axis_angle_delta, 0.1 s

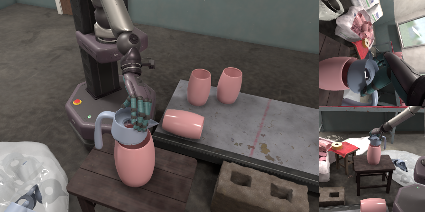R 595 -230 665, 13 -52 -85, 99 6 11, 96, tips 16 -15 122, 20 102 125, 3 98 126, -12 95 121, -28 96 106. Camera 1065 -520 1199, -58 49 -66, 62 78 3

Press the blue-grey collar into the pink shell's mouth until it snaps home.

position: 0.4 0.4 -0.3; rotation: 0.97 -0.23 0.06 5.1; gripper: 8.5; thumb: 0.0 4.4 0.5; index: -0.2 -2.7 0.4; middle: 0.3 -1.7 -0.1; ring: 0.0 0.0 0.0; little: 0.0 0.0 0.0
